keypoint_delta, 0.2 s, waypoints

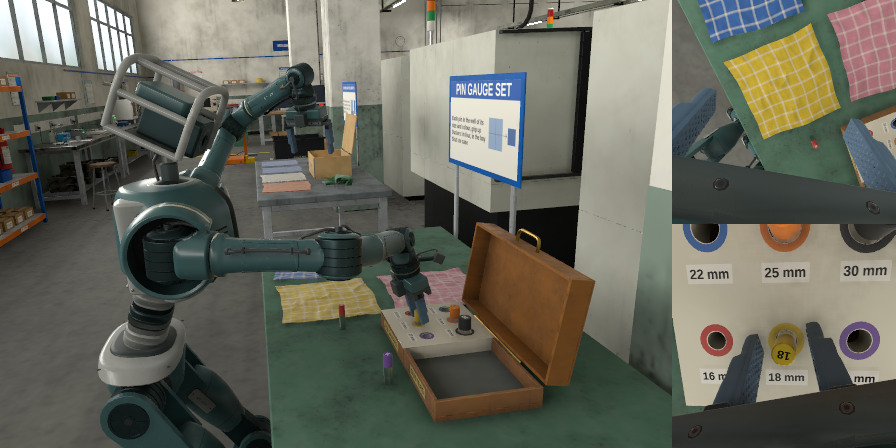R 181 565 1204, 24 96 10, 36 0 -93, 38. L -77 180 1526, 9 98 19, 90 0 -44, 110. Base. Camera 634, -1 26 97, 100 5 0

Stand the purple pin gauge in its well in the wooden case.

R500474500500500499500500499 L500500501 B500500500
